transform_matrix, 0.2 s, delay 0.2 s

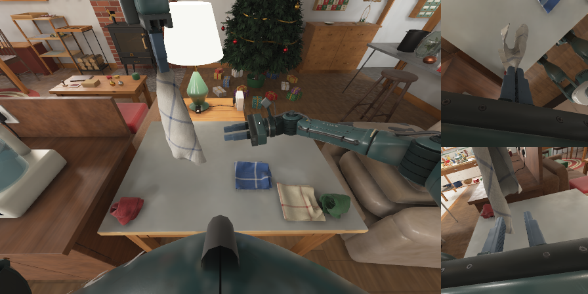R 532 -25 963, 0 98 -19, 100 0 0, 32. L 493 128 1193, 0 -1 -100, -88 -48 0, 2. Base. Head 0 45. Camera 111 0 1319, 71 0 -71, 0 -100 0
right matrix: -0.002 1.000 0.000 0.532 0.193 0.001 0.981 -0.025 0.981 0.002 -0.193 0.963; gripper: 0.032
left matrix: 0.479 -0.878 0.000 0.493 -0.878 -0.479 -0.005 0.128 0.005 0.002 -1.000 1.193; gripper: 0.002
base: 0.000 0.000 0.000
head: -0.001 0.786

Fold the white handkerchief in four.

right matrix: -0.002 1.000 0.000 0.535 0.186 0.000 0.982 -0.008 0.982 0.002 -0.186 0.964
left matrix: 0.324 -0.946 -0.001 0.489 -0.946 -0.324 -0.005 0.127 0.004 0.003 -1.000 1.193; gripper: 0.003
